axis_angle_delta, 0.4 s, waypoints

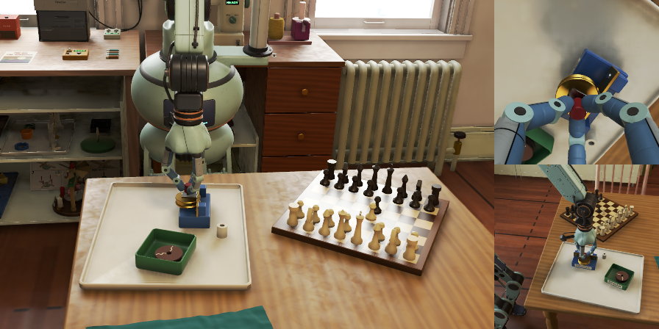R 522 -22 82, 0 -1 -100, 9 100 -1, 10, tips 0 -12 145, 12 7 145, -12 7 145. Base. Camera 1693 -67 702, -89 13 -43, 12 99 4

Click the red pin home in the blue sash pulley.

position: 0.0 0.0 -2.0; rotation: 0.13 0.14 0.98 0.5; gripper: 2.7; thumb: 0.0 2.7 -1.9; index: -3.3 -2.0 -2.9; middle: 3.3 -2.0 -2.9
base: -0.1 0.0 0.0
